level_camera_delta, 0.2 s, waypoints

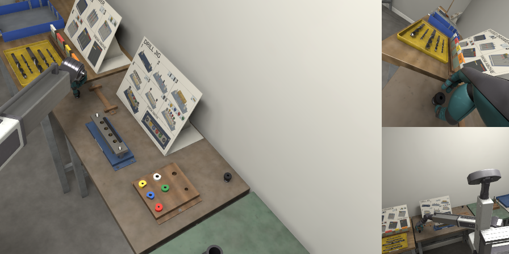R -416 1049 1182, 0 100 0, -24 0 97, 39, tips 15 21 122, 23 74 123, 6 74 123, -9 32 78, -18 32 70. Base. Camera 1093, 6 72 69, 100 -9 0

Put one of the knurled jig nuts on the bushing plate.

R500511501500500500499t500499500m500500500r500500499l500500501
